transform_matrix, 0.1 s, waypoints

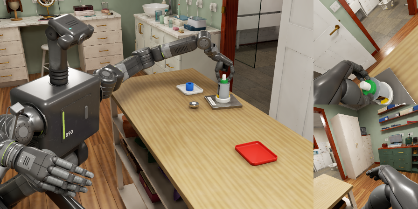R 390 -302 227, 50 65 -58, 87 -42 28, 96, tips 15 -12 123, 21 106 124, 4 106 125, -13 107 122, -28 104 102. L 404 718 128, 0 -1 -100, -77 -64 0, 29, tips 13 -24 124, 24 -68 126, 6 -68 125, -9 -40 58, -21 -40 53. Base. Camera 888 -785 699, -46 79 -41, 87 49 -2
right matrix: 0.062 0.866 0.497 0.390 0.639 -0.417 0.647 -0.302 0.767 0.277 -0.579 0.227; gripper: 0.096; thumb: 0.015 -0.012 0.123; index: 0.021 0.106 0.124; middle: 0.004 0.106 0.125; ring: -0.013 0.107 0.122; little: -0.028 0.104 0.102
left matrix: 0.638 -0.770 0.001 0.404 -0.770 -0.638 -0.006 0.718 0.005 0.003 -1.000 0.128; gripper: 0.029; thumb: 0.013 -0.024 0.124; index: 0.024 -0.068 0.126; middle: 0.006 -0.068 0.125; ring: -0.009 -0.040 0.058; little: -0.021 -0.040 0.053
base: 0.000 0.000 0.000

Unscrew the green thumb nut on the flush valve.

right matrix: 0.063 0.866 0.497 0.390 0.638 -0.418 0.647 -0.302 0.768 0.276 -0.578 0.227
left matrix: 1.000 0.015 0.001 0.405 0.015 -1.000 -0.004 0.718 0.001 0.004 -1.000 0.128; gripper: 0.014; thumb: 0.018 -0.040 0.120; index: 0.022 -0.059 0.123; middle: 0.006 -0.063 0.123; ring: -0.010 -0.041 0.057; little: -0.021 -0.041 0.051
base: 0.000 0.000 -0.001
